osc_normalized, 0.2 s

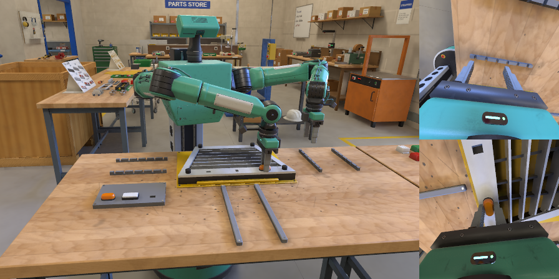R 616 93 49, 0 0 -100, -97 25 0, 23. L 491 390 88, 0 0 -100, 97 -26 0, 70. Base. Camera 1454 -451 509, -88 34 -34, 35 94 1

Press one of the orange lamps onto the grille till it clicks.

[0.000, 0.000, 0.000, 0.000, 0.000, 0.000, 0.82, 0.000, 0.000, 0.000, 0.000, 0.000, 0.000, -0.26, 0.000, 0.000, 0.000]
